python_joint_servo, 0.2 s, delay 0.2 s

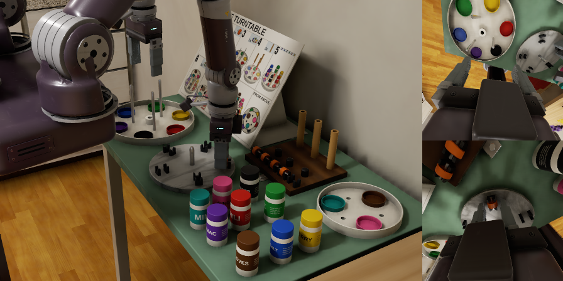R joints -9 49 28 92 0 11 53, 425 -130 37, 0 0 -100, -69 -72 0, 35. L joints -8 19 23 113 0 25 8, 388 144 202, 0 0 -100, 0 -100 0, 94. Torso joints 789. Base. Camera -275 -1000 704, 53 69 -48, 79 -61 0
right.servo_j([-0.161, 0.852, 0.483, 1.611, -0.004, 0.198, 0.933])
right.gripper.move(0.035)
left.servo_j([-0.138, 0.335, 0.399, 1.972, 0.000, 0.435, 0.138])
left.gripper.move(0.094)
torso.move(0.789)
base.move(0.000, 0.000, 0.000)

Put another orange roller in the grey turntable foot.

right.servo_j([-0.153, 0.793, 0.479, 1.651, 0.025, 0.216, 0.914])
